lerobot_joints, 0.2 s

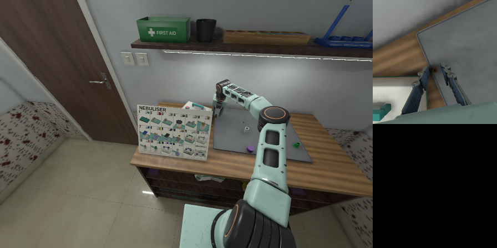R joints 26 83 75 58 -87 69 43, 759 7 51, 27 -4 -96, -18 -98 -1, 36. Torso joints 392. Base. Camera -1 145 690, 69 9 -72, 13 -99 0
{"j1.pos": 26.1, "j2.pos": 82.9, "j3.pos": 75.5, "j4.pos": 58.3, "j5.pos": -86.8, "j6.pos": 69.4, "j7.pos": 43.1, "grip.pos": 26, "t1.pos": 392.1, "forward.pos": 0.0, "left.pos": 0.0, "turn_left.pos": 0.0}

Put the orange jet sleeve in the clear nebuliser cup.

{"j1.pos": 25.7, "j2.pos": 82.8, "j3.pos": 75.1, "j4.pos": 58.3, "j5.pos": -87.1, "j6.pos": 69.4, "j7.pos": 43.6, "grip.pos": 0, "t1.pos": 392.0, "forward.pos": 0.0, "left.pos": -0.1, "turn_left.pos": 0.0}
